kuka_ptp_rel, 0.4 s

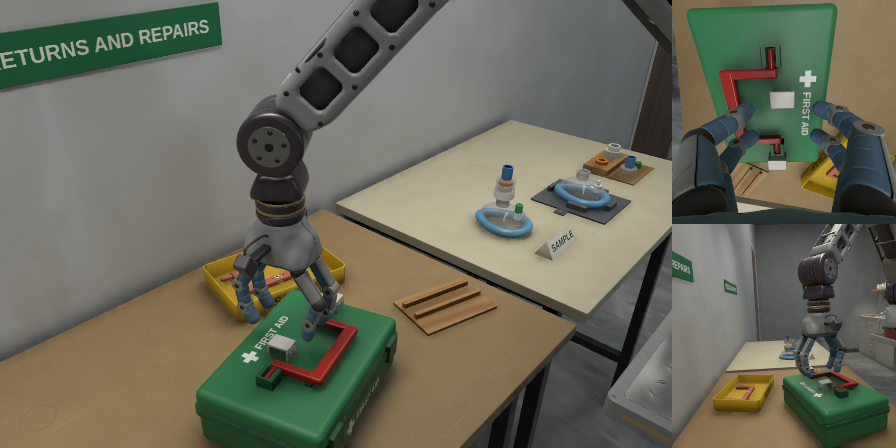R joints -37 41 98 0 42 19, 715 357 140, -1 0 -100, 95 31 -1, 64, tips 18 -40 146, 18 40 147, -18 40 147, -18 -40 147. Torso joints 472. Camera 234 759 627, 61 -63 -49, -72 -70 0

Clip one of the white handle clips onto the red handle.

PTP_REL {A1 -0.12, A2 1.08, A3 0.28, A4 -0.03, A5 -1.51, A6 0.15}
GRIP(57.1)
SET_thumb({thumb_x 0.0, thumb_y 5.1, thumb_z 0.0})
SET_index({index_x 0.0, index_y -5.2, index_z 0.5})
SET_middle({middle_x 0.0, middle_y -5.1, middle_z 0.6})
SET_ring({ring_x 0.0, ring_y 5.4, ring_z 0.4})
